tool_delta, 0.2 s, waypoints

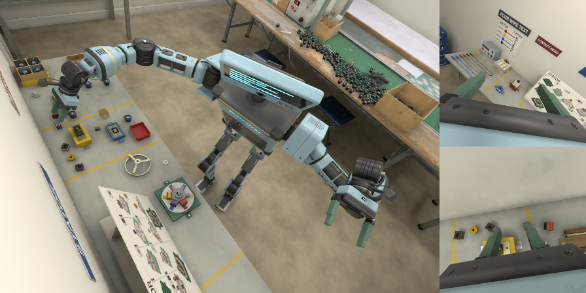R -489 853 667, -40 84 -36, -66 0 75, 48. L 503 580 184, -43 32 -84, -90 -22 38, 110. Base. Camera 968, 19 79 58, 97 -23 0

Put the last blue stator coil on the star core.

R485523527498500503502 L500500500 B500500500
